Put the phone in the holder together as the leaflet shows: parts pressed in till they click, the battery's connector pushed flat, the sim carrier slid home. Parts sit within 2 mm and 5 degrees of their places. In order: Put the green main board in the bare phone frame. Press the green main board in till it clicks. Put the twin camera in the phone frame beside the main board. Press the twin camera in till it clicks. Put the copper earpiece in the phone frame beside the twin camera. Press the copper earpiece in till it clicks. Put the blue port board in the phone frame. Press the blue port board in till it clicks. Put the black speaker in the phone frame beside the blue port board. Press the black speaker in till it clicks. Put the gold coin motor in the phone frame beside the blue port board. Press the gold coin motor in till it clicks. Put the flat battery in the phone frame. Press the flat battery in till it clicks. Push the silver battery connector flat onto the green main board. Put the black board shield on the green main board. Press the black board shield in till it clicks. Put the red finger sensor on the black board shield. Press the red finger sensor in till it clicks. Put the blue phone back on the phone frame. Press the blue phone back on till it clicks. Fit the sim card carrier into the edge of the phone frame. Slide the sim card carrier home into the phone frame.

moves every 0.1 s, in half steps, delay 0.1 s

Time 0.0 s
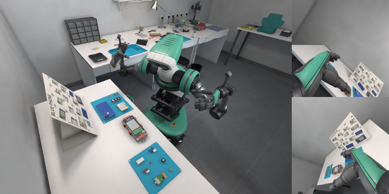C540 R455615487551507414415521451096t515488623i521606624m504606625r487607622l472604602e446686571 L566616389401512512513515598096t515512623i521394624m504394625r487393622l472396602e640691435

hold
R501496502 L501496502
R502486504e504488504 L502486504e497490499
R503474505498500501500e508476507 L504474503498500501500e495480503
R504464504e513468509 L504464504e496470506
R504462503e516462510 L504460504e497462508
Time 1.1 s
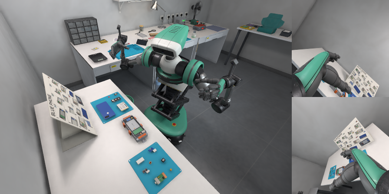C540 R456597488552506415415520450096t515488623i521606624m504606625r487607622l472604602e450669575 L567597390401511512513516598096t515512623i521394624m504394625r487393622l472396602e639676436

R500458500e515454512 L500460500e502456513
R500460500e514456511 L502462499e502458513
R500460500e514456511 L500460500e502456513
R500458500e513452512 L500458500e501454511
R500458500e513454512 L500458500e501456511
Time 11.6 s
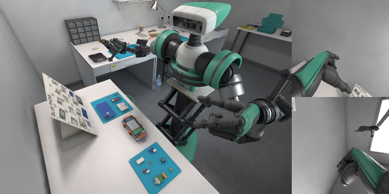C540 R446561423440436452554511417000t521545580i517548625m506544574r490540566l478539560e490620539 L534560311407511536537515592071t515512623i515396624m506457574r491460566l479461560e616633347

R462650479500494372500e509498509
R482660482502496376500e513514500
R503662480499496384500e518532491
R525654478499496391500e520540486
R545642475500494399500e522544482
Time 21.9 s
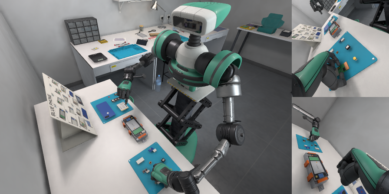C540 R470644407492582443488442419000t521545580i517548625m506544574r490540566l478539560e502637533 L518678313485599495558504419013t518473607i518434608m506457567r490460559l479460554e600635346

R517556471500510500500 L499482503
R519568463499512498500 L498460501m500499499r500499499l500499499
R520564465499512498500 L496442506
R514542479500508500500 L484448535501500497500
L472466564503500496500
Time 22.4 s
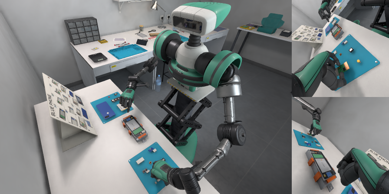C540 R474658400488582444481442421000t521545580i517548625m506544574r490540566l478539560e512647525 L517671314485599494558504419013t518473607i518434608m506456564r490459558l478459552e600634345

L461484582504500496500
L458496589504500496500
L458500591504500496500
L460500590504500496500
L459500588503500496500
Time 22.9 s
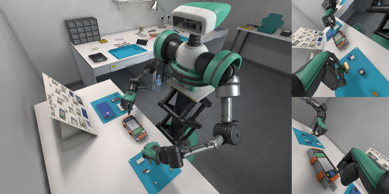C540 R475660400487582444480442421000t521545580i517548625m506544574r490540566l478539560e514648524 L508666335490599497558504419014t518473607i518434608m506456564r490459558l478459552e597638349

L458500589503500496500
L458498591504500496500
L458498591
L458500591504500498500
L461502587504500496500
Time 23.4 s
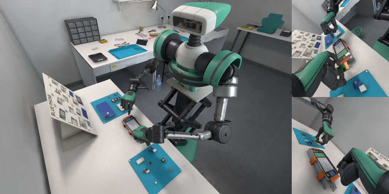C540 R475660400487582444480442421000t521545580i517548625m506544574r490540566l478539560e514648524 L497666359494600500558504419014t518473607i518434608m506456564r490459558l478459552e589642354

L467512573
L474520556504500498500
L487516531
L496506511
L500500500
